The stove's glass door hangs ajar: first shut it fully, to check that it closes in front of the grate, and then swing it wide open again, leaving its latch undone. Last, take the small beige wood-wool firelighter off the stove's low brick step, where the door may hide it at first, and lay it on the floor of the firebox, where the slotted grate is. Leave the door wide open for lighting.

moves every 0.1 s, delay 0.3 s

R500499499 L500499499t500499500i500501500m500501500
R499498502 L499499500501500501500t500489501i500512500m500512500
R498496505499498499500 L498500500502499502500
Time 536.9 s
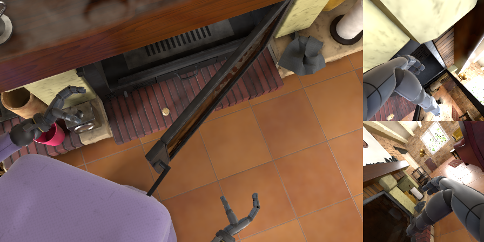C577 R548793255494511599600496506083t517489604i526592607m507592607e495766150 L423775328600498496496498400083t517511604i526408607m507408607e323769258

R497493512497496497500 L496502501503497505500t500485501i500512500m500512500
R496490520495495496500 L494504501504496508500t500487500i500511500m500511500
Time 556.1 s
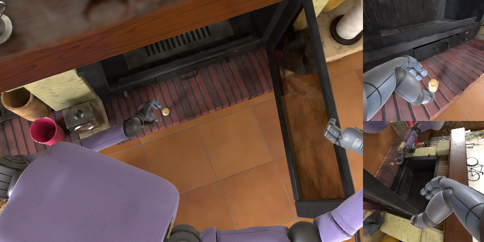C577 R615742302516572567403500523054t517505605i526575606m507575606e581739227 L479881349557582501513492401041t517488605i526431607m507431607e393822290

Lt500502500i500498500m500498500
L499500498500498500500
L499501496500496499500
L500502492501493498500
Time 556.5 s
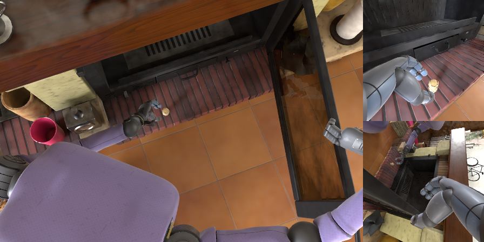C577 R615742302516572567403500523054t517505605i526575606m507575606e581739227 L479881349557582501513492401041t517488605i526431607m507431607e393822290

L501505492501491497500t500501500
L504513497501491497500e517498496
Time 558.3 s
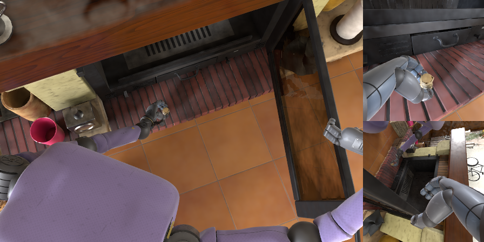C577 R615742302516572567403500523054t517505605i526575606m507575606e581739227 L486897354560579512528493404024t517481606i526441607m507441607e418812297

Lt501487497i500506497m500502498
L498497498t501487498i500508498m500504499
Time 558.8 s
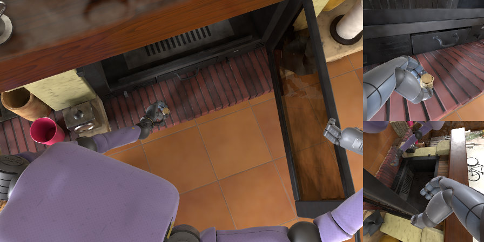C577 R615742302516572567403500523054t517505605i526575606m507575606e581739227 L486897354560579511528493404022t517480605i526442606m507442606e417812297

L500469495e472507507
L498463499500496500500e474504508
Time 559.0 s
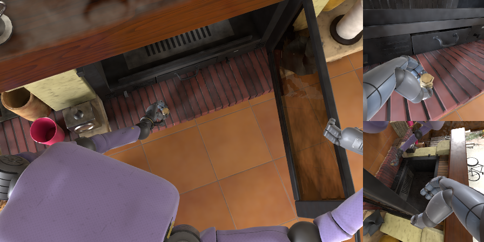C577 R615742302516572567403500523054t517505605i526575606m507575606e581739227 L486895353560579511528492404022t517479605i526442607m507442607e413815296

L494457507500492499500t501492498e480503507
L491453513500490499500t501490498i500507498m500503499e485501507
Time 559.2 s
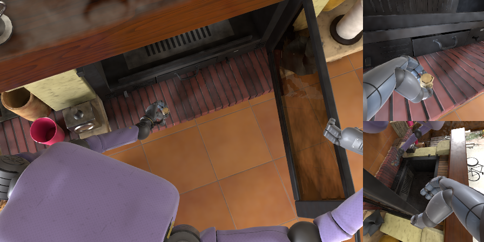C577 R615742302516572567403500523054t517505605i526575606m507575606e581739227 L486890352559580512529492405022t517480605i526442607m507442607e406817297

L489452517500489500500t501489498m500504499e491498507
L488453520501488500500t501488497i500508497e496497508
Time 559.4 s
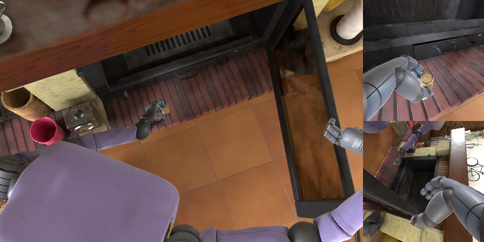C577 R615742302516572567403500523054t517505605i526575606m507575606e581739227 L485882353559580514533492406022t517480606i526442606m507442606e401817299

L487456523501487500500e499496510
L483464530500487500500t501490498e501494513
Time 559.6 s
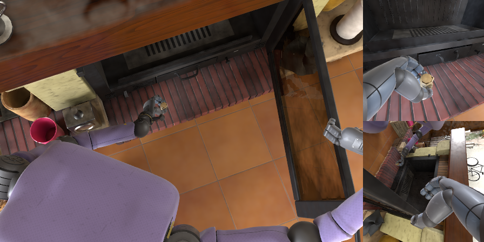C577 R615742302516572567403500523054t517505605i526575606m507575606e581739227 L483869357557580520542492410022t517480605i526442606m507442606e398817300

L480474537500488500500t501493498i500506498m500503499e502491516
L477486541500489500500e502490517
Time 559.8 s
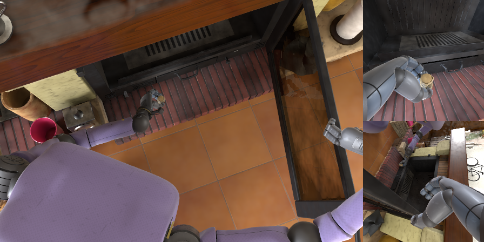C577 R615742302516572567403500523054t517505605i526575606m507575606e581739227 L481862361556580524549492413022t517479605i526442606m507442606e397817302

L476495543501490500500e503489517
L476498544501490500500
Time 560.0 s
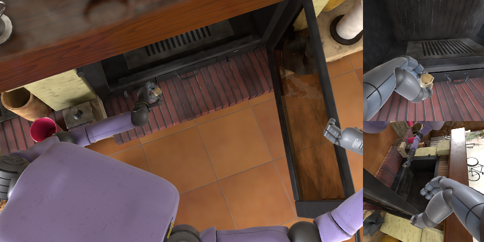C577 R615742302516572567403500523054t517505605i526575606m507575606e581739227 L477855368553580529557492418022t517479605i526442606m507442606e397815305

L475498544500490499500
L476500542500491499500
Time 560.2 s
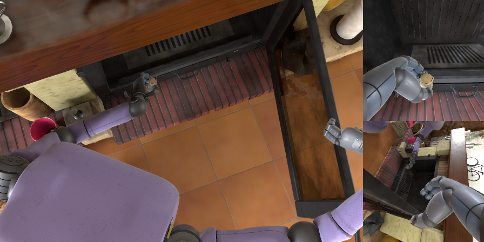C577 R615742302516572567403500523054t517505605i526575606m507575606e581739227 L471853378550580533563492423022t517480605i526442606m507442606e398813309

L477503540500492500500
L482510532500493500500t502491498
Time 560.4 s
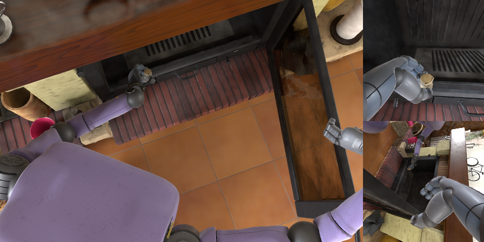C577 R615742302516572567403500523054t517505605i526575606m507575606e581739227 L466853388548580538569492428022t517480605i526442606m507442606e399810313

L487518522500495500500t502490498i500507498
L493522512t502489498i500508498m500504499
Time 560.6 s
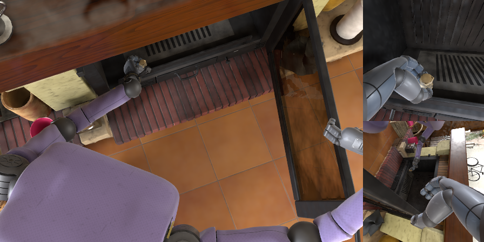C577 R615742302516572567403500523054t517505605i526575606m507575606e581739227 L461853397545579540574492433022t517480605i526442606m507442606e401807316

L497520506t501488498
L498516502t501490498i500507498
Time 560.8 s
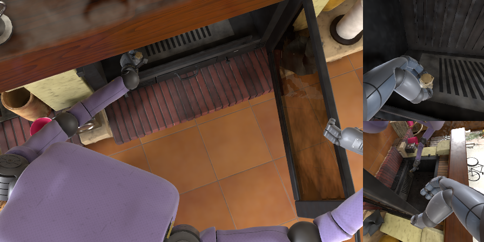C577 R615742302516572567403500523054t517505605i526575606m507575606e581739227 L458856404544579542577492437022t517480605i526442606m507442606e405804319

L498511500t501494499i500505498m500502499
L498505499t500498500i500502500m500501500
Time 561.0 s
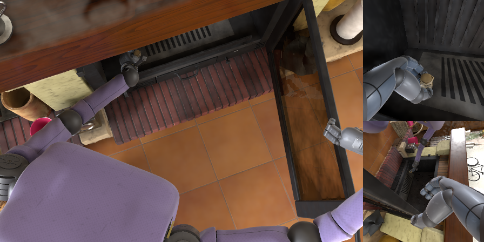C577 R615742302516572567403500523054t517505605i526575606m507575606e581739227 L457862407543579543577492437022t517480605i526442606m507442606e409801320

L498500499t500501500i500499500m500499500
L498499498t500503500i500497500m500497500
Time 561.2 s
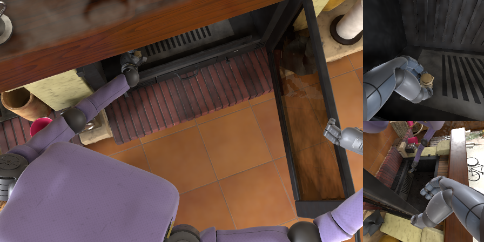C577 R615742302516572567403500523054t517505605i526575606m507575606e581739227 L457866407543579543577492437022t517480605i526442607m507442607e412799320

Lt500504500i500494500m500494500
Lt500511500i500485500m500486500
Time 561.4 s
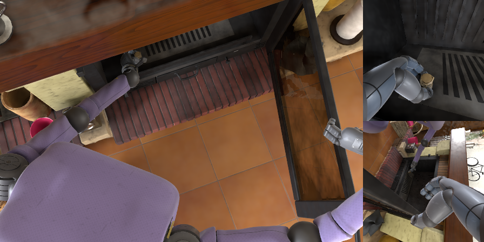C577 R615742302516572567403500523054t517505605i526575606m507575606e581739227 L457867408543579543577492437023t517481605i526442607m507442607e414798320

L497499498m500484500
Lt500506500i500490500m500484500
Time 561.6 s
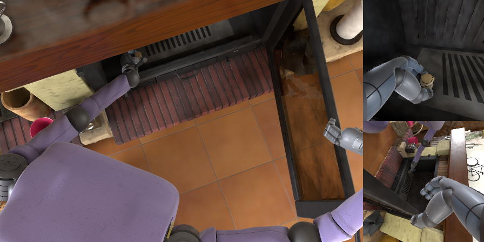C577 R615742301516572567403500523054t517505605i526575606m507575606e581739227 L457867408543579543577492437025t517483605i526442606m507442606e414798320

Lt500501500i500496500m500488499
Lm500491500
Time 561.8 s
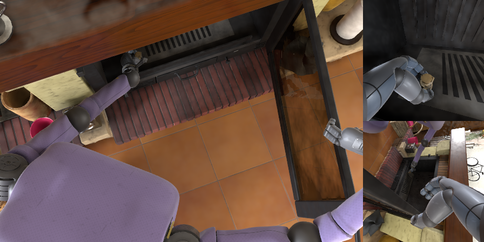C577 R615742302516572567403500523054t517505605i526575606m507575606e581739227 L457866408543579543577492437036t517487606i526435606m507435606e414798320

L495496497e491502503
L494490496
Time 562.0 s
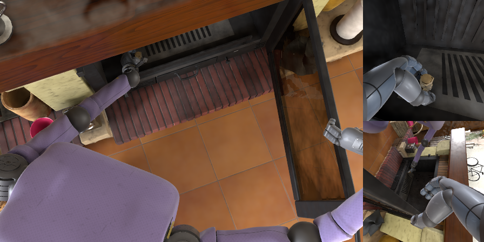C577 R615742302516572567403500523054t517505605i526575606m507575606e581739227 L457866408543579543577492437047t517491606i526429606m507429606e414798320

L494480495m500499500
L495472493m500502500
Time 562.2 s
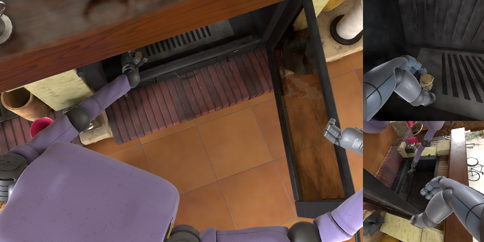C577 R615742302516572567403500523054t517505605i526575606m507575606e581739227 L457866407543579543578492437049t517491606i526426606m507426606e412798321

L498469487m500503500
L502470479
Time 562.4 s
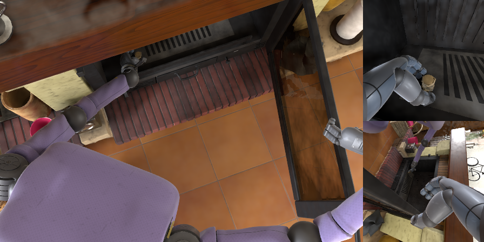C577 R614742302516572567403500523054t517505605i526575606m507575606e581739227 L456864407543579543578492437049t517491606i526426606m507425606e406801321

L509475469
L516481461m500501500
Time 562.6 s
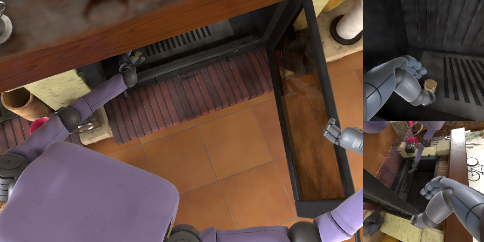C577 R615742302516572567403500523054t517505605i526575606m507575606e581739227 L455858405543579543578492437048t517491606i526427606m507427606e400804320

L521484457
L521485457e505509486
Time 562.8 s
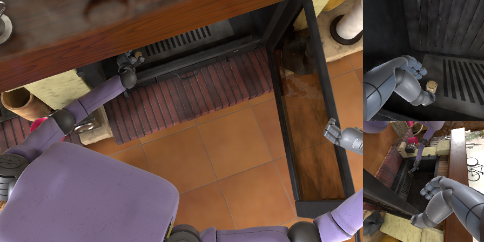C577 R615742302516572567403500523054t517505605i526575606m507575606e581739227 L456852400543580543577492437047t517491606i526428606m507428606e396807317

L518487461e506507489
L515489467e507505490
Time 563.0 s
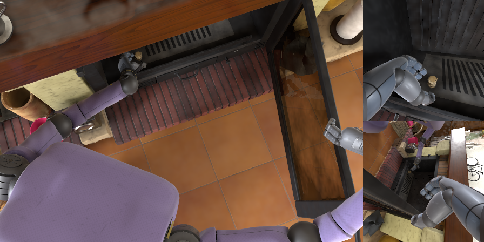C577 R615742302516572567403500523054t517505605i526575606m507575606e581739227 L460848391543580543577492437046t517491606i526429606m507429606e396810314

L511492476
L506494486
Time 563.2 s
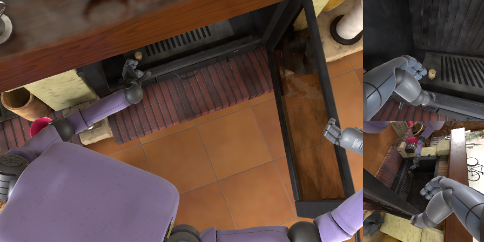C577 R615742302516572567403500523054t517505605i526575606m507575606e581739227 L464845381543579543577492437046t517491606i526429606m507429606e397812311

L502497493
hold
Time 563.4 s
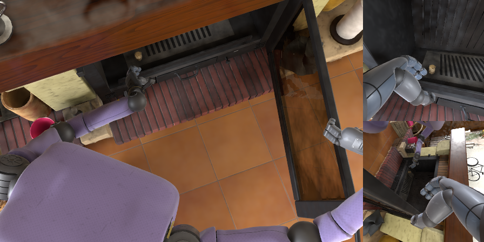C577 R615742302516572567403500523054t517505605i526575606m507575606e581739227 L468843374543579543577492437046t517491606i526429606m507429606e398812309

hold
hold
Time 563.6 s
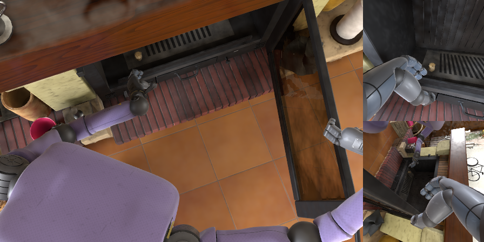C577 R615742302516572567403500523054t517505605i526575606m507575606e581739227 L469843372543579543577492437046t517491606i526429606m507429606e399813308

hold
hold
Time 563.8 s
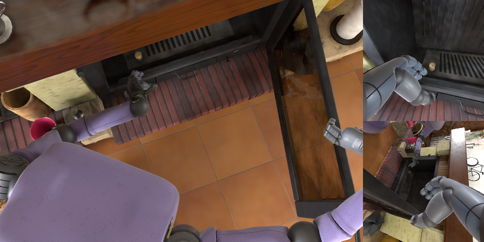C577 R615742302516572567403500523054t517505605i526575606m507575606e581739227 L469843372543580543577492437046t517491606i526429606m507429606e399813308

hold
hold
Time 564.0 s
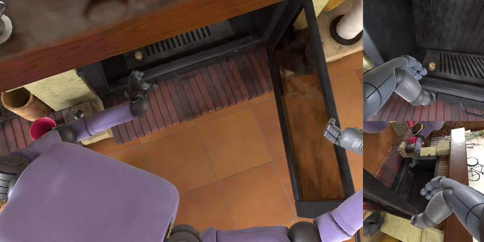C577 R615742302516572567403500523054t517505605i526575606m507575606e581739227 L469843372543580543577492437046t517491606i526429606m507429606e399813308

hold
hold
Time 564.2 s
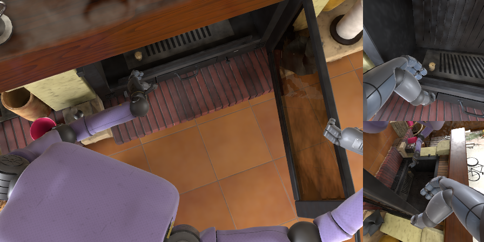C577 R615742302516572567403500523054t517505605i526575606m507575606e581739227 L469843372543580543577492437046t517491606i526429606m507429606e399813308

hold
hold
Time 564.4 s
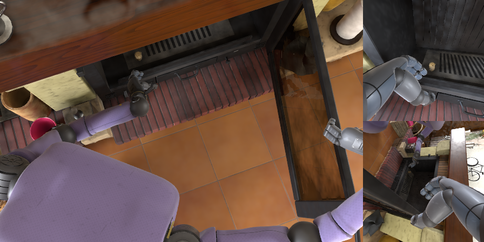C577 R615742302516572567403500523054t517505605i526575606m507575606e581739227 L469843372543580543577492437046t517491606i526429606m507429606e399813308

done
